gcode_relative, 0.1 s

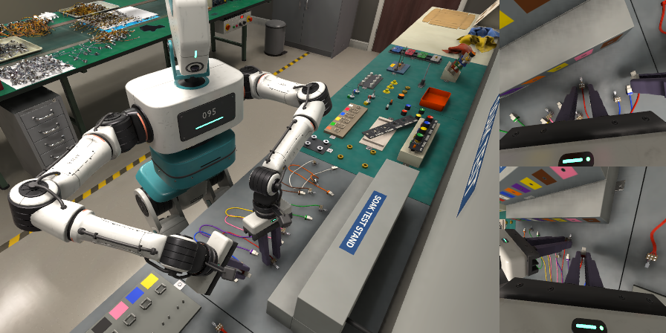R 493 -165 68, 4 59 -81, 19 -80 -57, 11. L 492 -55 26, 18 -1 -98, -7 -100 0, 27. Base. Camera 851 -470 820, -57 51 -65, 66 75 2

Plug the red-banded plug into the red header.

T1 G91 G1 X0.0 Y0.0 Z0.0 A0.0 B0.0 C0.0 S0.0
T2 G91 G1 X0.5 Y-0.4 Z-3.4
